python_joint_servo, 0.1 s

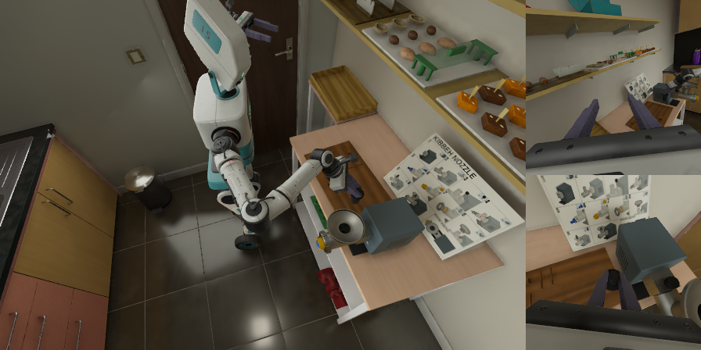R joints 104 73 -101 116 -117 69 65, 548 -374 186, 61 -12 -79, -26 -96 -5, 24. L joints 48 71 48 138 -67 94 32, 281 270 523, 87 -47 -17, -49 -87 -6, 69. Torso joints 397. Base. Camera 224 -867 1075, -5 57 -82, 99 -6 -10
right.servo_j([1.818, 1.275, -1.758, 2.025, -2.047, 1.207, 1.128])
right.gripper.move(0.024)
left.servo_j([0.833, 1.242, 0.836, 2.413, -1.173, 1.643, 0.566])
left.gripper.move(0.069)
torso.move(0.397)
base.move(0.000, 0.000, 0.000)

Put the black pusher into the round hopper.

right.servo_j([1.885, 1.370, -1.680, 2.082, -1.981, 1.268, 1.105])
right.gripper.move(0.000)
left.servo_j([0.833, 1.241, 0.836, 2.412, -1.174, 1.644, 0.566])
